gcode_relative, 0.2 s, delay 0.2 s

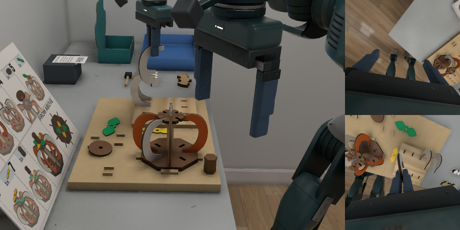R 344 -443 239, 1 -1 -100, 4 -100 1, 5. L 512 94 338, 0 0 -100, 0 -100 0, 110. Base. Camera 820 475 563, -45 -77 -44, -87 50 2

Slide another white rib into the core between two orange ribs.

T1 G91 G1 X-1.7 Y50.4 Z14.9 A-0.1 B-0.1 C17.4 S0.5
